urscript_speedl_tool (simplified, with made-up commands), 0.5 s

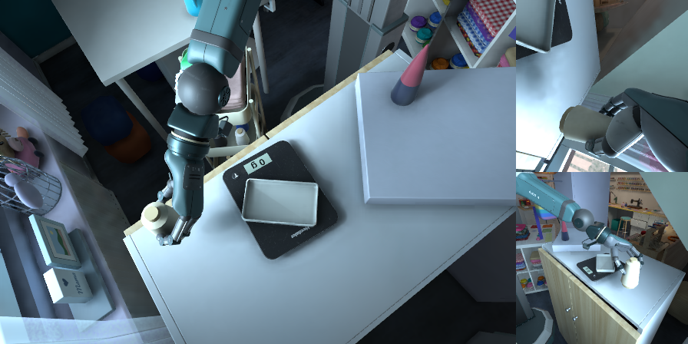R -230 517 136, -72 65 -26, 33 -1 -94, 46, tips 15 17 124, 21 78 126, 4 78 125. Camera 1760, -11 92 38, 99 12 0

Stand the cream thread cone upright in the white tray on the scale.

speedl(in_tool([0.037, 0.005, -0.050, -0.05, 0.00, -0.05]), a=5)
rq_move(174)
set_thumb([0.000, 0.000, 0.000])
set_index([0.000, 0.000, 0.000])
set_middle([0.000, 0.000, 0.000])
